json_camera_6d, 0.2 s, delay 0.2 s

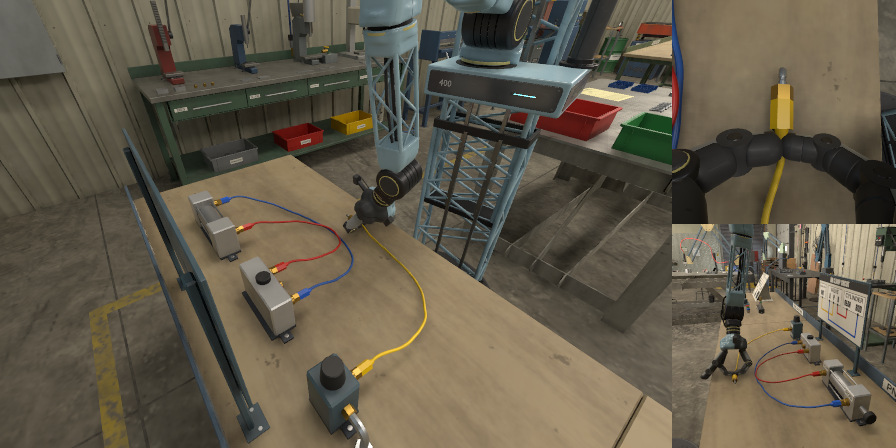R 75 1 968, -26 40 88, 80 -43 43, 0, tips 0 -13 156, 30 116 165, 0 6 160, -30 114 166. Base. Camera 1439, -1 -80 -60
{"arm": {"position": [0.075, 0.001, 0.968], "rotation": [-0.546, -0.812, 0.207, 0.796, -0.426, 0.430], "gripper": 0.000, "thumb": [0.000, -0.013, 0.156], "index": [0.030, 0.116, 0.165], "middle": [0.000, 0.006, 0.160], "ring": [-0.030, 0.114, 0.166]}, "base": [0.000, 0.000, 0.000]}

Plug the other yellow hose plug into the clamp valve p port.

{"arm": {"position": [0.076, -0.016, 0.955], "rotation": [-0.547, -0.812, 0.205, 0.796, -0.428, 0.429], "gripper": 0.000, "thumb": [0.000, 0.005, 0.146], "index": [0.030, 0.104, 0.173], "middle": [0.000, -0.023, 0.137], "ring": [-0.030, 0.104, 0.173]}, "base": [0.000, 0.000, 0.000]}
